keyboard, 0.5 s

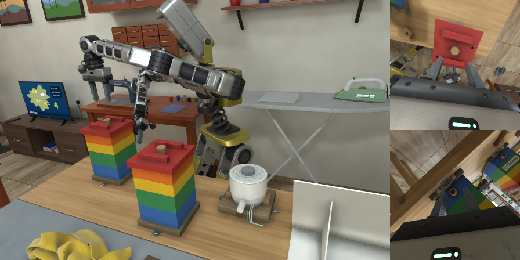R -329 525 1176, -1 54 -84, 77 -53 -35, 40. L -394 252 1027, 0 100 1, -91 0 42, 54. Base. Camera 607, -3 38 93, 100 7 0

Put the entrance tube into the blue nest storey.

R> d6 r18 w11
